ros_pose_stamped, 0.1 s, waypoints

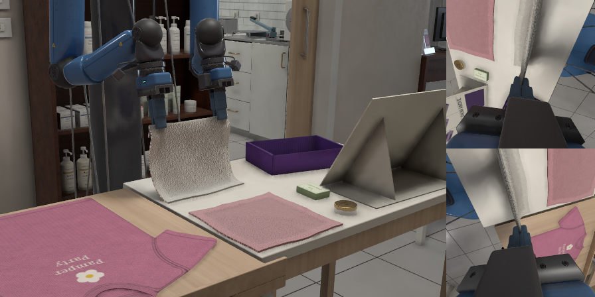R 374 -138 961, 23 0 -97, 97 -2 23, 4. L 375 53 962, 24 0 -97, -97 2 -24, 6. Base. Camera 1555 -870 1272, -76 60 -26, 62 79 2
right_pose: {position: {x: 0.3743, y: -0.1378, z: 0.9612}, orientation: {x: 0.709, y: 0.696, z: 0.083, w: 0.083}}
right_gripper: {position: 0.0044}
left_pose: {position: {x: 0.3752, y: 0.0534, z: 0.9617}, orientation: {x: -0.693, y: 0.710, z: -0.087, w: 0.086}}
left_gripper: {position: 0.0059}
base: {forward: 0.0000, left: 0.0000, turn_left: 0.000}

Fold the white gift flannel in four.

right_pose: {position: {x: 0.3497, y: -0.1370, z: 0.9844}, orientation: {x: 0.704, y: 0.691, z: 0.114, w: 0.119}}
right_gripper: {position: 0.0000}
left_pose: {position: {x: 0.3513, y: 0.0544, z: 0.9850}, orientation: {x: -0.689, y: 0.705, z: -0.123, w: 0.118}}
left_gripper: {position: 0.0071}
base: {forward: 0.0000, left: 0.0001, turn_left: 0.000}
